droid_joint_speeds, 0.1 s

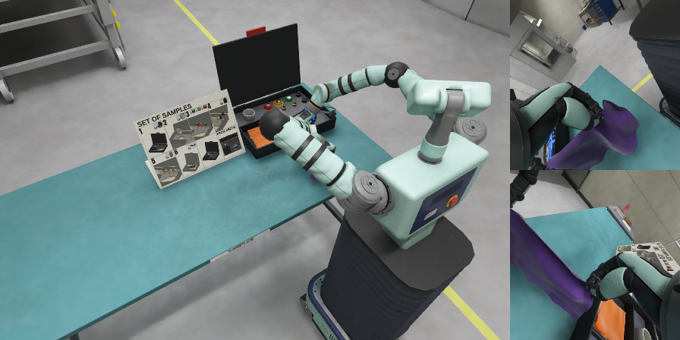R joints 114 20 -131 64 2 44 82, 538 55 140, 0 4 -100, 1 100 4, 0, tips 13 37 102, 18 46 104, 4 45 104. L joints 116 54 -125 121 -40 13 123, 366 55 140, 0 -3 -100, 0 100 -3, 0, tips 13 -37 102, 17 -48 104, 4 -48 104. Torso joints 286. Base. Camera -321 802 1180, 57 -34 -75, -52 -85 0

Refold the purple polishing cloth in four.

[-0.14, 0.08, 0.10, 0.05, 0.04, -0.09, -0.13, 1.00, 0.000, 0.000, 0.000, 0.000, 0.000, 0.000, 0.000, 0.000, 0.000, -0.08, -0.09, 0.07, -0.06, -0.59, 0.10, 0.54, 1.00, 0.000, 0.000, 0.000, 0.000, 0.000, 0.000, 0.000, 0.000, 0.000, 0.003, 0.000, 0.000, 0.00]
